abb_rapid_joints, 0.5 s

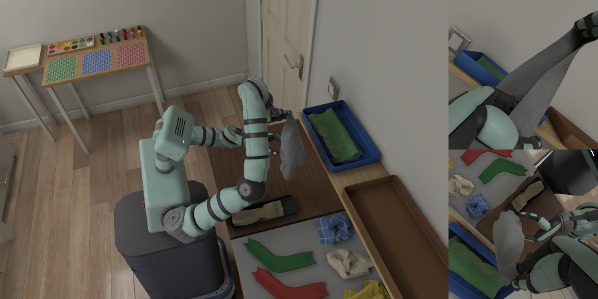R joints 131 41 -48 70 147 -143 -59, 510 -50 1369, 91 12 -39, -40 18 -90, 0, tips 11 35 105, 18 39 104, 2 39 106. L joints 69 15 -28 127 38 -100 157, 484 -69 1214, 37 -93 -4, -93 -37 -1, 24, tips 12 -21 104, 18 -57 105, 4 -58 105. Torso joints 202. Base. Camera 181 -884 2262, 8 64 -76, 97 -22 -9
T_ROB_R: MoveAbsJ [131.5,41.4,-47.7,70.0,147.2,-142.8,-58.9], vmax, fine, tool0;
T_ROB_R: g_MoveTo 0.0;
T_ROB_R: Set_thumb [11.1,35.2,105.0];
T_ROB_R: Set_index [18.3,38.6,104.3];
T_ROB_R: Set_middle [2.5,39.0,105.9];
T_ROB_L: MoveAbsJ [69.2,15.2,-27.8,127.3,37.6,-99.7,156.8], vmax, fine, tool0;
T_ROB_L: g_MoveTo 24.1;
T_ROB_L: Set_thumb [12.5,-20.9,104.1];
T_ROB_L: Set_index [18.0,-57.4,104.8];
T_ROB_L: Set_middle [3.6,-57.8,105.3];
Set_torso [202.4];
Set_base [0.0,0.0,0.0];

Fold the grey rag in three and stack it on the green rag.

T_ROB_R: MoveAbsJ [131.4,41.4,-47.6,70.1,147.1,-142.8,-59.0], vmax, fine, tool0;
T_ROB_R: g_MoveTo 0.4;
T_ROB_R: Set_thumb [15.0,58.3,94.4];
T_ROB_R: Set_index [15.4,25.2,97.2];
T_ROB_R: Set_middle [4.2,31.0,101.0];
T_ROB_L: MoveAbsJ [62.3,13.3,-30.1,128.7,30.8,-95.0,152.9], vmax, fine, tool0;
T_ROB_L: Set_thumb [12.6,-21.0,104.1];
T_ROB_L: Set_index [18.0,-57.5,104.7];
T_ROB_L: Set_middle [3.6,-57.2,104.5];
Set_base [-0.1,0.0,0.0];
